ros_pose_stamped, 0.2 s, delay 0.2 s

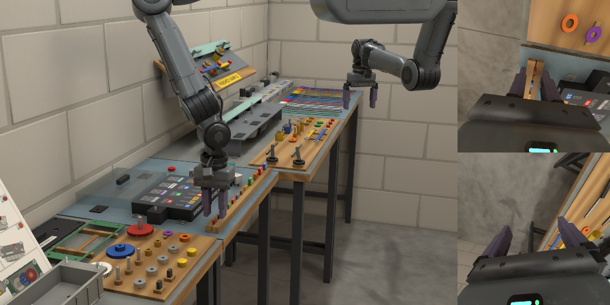R 504 -218 177, 0 0 -100, 0 100 0, 94. L -91 441 52, 0 -1 -100, 52 85 -1, 31. Base. Camera -1393 677 610, 94 -20 -29, -21 -98 0
right_pose: {position: {x: 0.5042, y: -0.2180, z: 0.1766}, orientation: {x: 0.000, y: 1.000, z: 0.000, w: 0.000}}
right_gripper: {position: 0.0940}
left_pose: {position: {x: -0.0911, y: 0.4406, z: 0.0523}, orientation: {x: 0.272, y: 0.962, z: -0.003, w: 0.000}}
left_gripper: {position: 0.0312}
base: {forward: 0.0000, left: 0.0000, turn_left: 0.000}

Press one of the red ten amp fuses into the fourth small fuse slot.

right_pose: {position: {x: 0.5041, y: -0.2178, z: 0.1763}, orientation: {x: 0.000, y: 1.000, z: 0.000, w: 0.000}}
left_pose: {position: {x: -0.0906, y: 0.4405, z: 0.0498}, orientation: {x: 0.272, y: 0.962, z: -0.002, w: -0.001}}
left_gripper: {position: 0.0174}
